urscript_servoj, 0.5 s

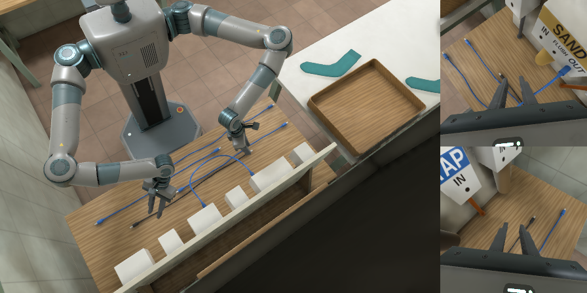R joints 86 31 -102 103 -124 99 -47, 672 -244 134, 33 -46 -82, -85 -53 -5, 32. L joints 105 34 -116 109 -102 81 -42, 634 238 182, 24 27 -93, 88 -47 8, 32. Torso joints 725. Base. Camera 989 -158 1396, -32 22 -92, 51 86 3
servoj([1.5014, 0.5332, -1.7744, 1.7908, -2.1644, 1.7258, -0.8247]) # right
rq_move(191) # right
servoj([1.8296, 0.5937, -2.0300, 1.8981, -1.7865, 1.4098, -0.7305]) # left
rq_move(192) # left
set_torso([0.725])
set_base([0.000, 0.000, 0.0000])

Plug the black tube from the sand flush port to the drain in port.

servoj([1.4075, 0.5645, -1.7562, 1.6345, -2.0902, 1.7897, -0.6224]) # right
servoj([1.6842, 0.6000, -2.0438, 1.7901, -1.7383, 1.3841, -0.4968]) # left
